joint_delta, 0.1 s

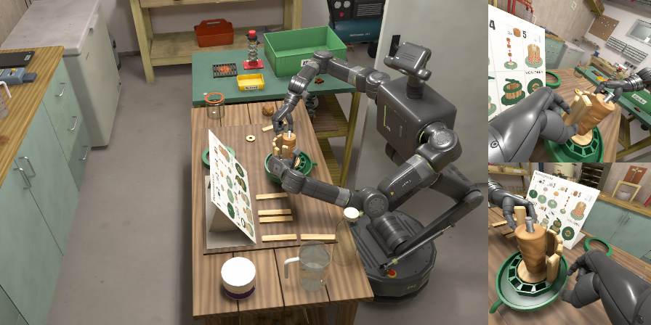R joints 89 73 -75 121 78 -54 56, 486 -223 127, -2 42 -91, 100 6 1, 16, tips 15 25 125, 16 70 126, 6 43 74, -10 40 66, -21 39 60. L joints 67 7 -27 62 93 -83 12, 557 -51 153, -63 -64 -44, -72 70 0, 9, tips 15 -30 124, 15 -64 125, 7 -44 64, -10 -42 58, -21 -40 53. Torso joints 195. Base. Camera 1087 1158 1286, -22 -72 -66, -95 32 -4

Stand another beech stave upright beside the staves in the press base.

R500500500500500500500499t500500500i500500500m500500500r500500500l500499500 L499486498481494514492491t501492498i501508498m500500500r500500500l501500500 B500500500
